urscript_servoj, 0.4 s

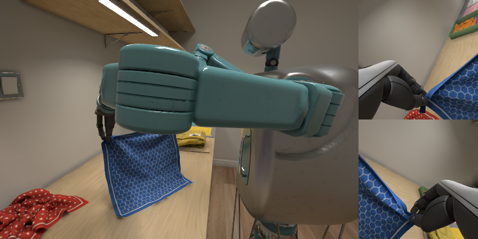R joints 135 14 -116 130 78 -95 142, 428 -112 1019, 16 -12 -98, 83 -51 20, 0, tips 16 42 123, 21 56 124, 4 58 124. L joints 109 42 -97 98 77 -44 28, 603 113 1031, 15 -12 -98, -79 58 -19, 0, tips 15 -38 125, 20 -50 125, 4 -48 125. Torso joints 270. Base. Camera 247 626 1220, 20 -96 -22, -98 -20 1
servoj([2.3482, 0.2401, -2.0199, 2.2698, 1.3571, -1.6646, 2.4789]) # right
rq_move(255) # right
set_thumb([0.016, 0.042, 0.123]) # right
set_index([0.021, 0.056, 0.124]) # right
set_middle([0.004, 0.058, 0.124]) # right
servoj([1.9008, 0.7327, -1.6967, 1.7062, 1.3424, -0.7614, 0.4928]) # left
rq_move(255) # left
set_thumb([0.015, -0.038, 0.125]) # left
set_index([0.020, -0.050, 0.125]) # left
set_middle([0.004, -0.048, 0.125]) # left
set_torso([0.270])
set_base([0.000, 0.000, 0.0000])

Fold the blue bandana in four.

servoj([2.2804, 0.2372, -2.1476, 2.2460, 1.1971, -1.6489, 2.5127]) # right
set_thumb([0.017, 0.049, 0.120]) # right
set_index([0.021, 0.050, 0.122]) # right
set_middle([0.004, 0.057, 0.124]) # right
servoj([1.8008, 0.6660, -1.7001, 1.6206, 1.2081, -0.6384, 0.5470]) # left
set_thumb([0.016, -0.056, 0.119]) # left
set_index([0.020, -0.039, 0.122]) # left
set_middle([0.004, -0.045, 0.123]) # left
